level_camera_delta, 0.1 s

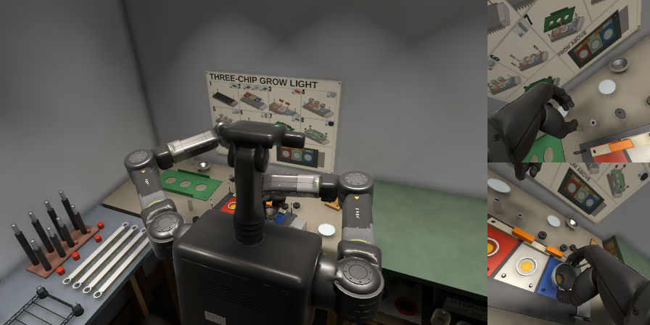R 38 816 927, 0 100 0, 64 0 77, 54, tips 15 11 124, 24 80 126, 6 79 125, -10 42 56, -22 41 51. L -48 743 1130, 0 100 0, -42 0 -91, 25, tips 15 -27 124, 24 -67 125, 6 -67 126, -10 -40 66, -22 -39 60. Base. Camera 896, -4 54 84, 100 7 0

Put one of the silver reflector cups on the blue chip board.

R502506499501500502485t501512499i500494499m500494499r500500500l500500500 L500500500t500500500i499500500r500500500l500499500 B500500500
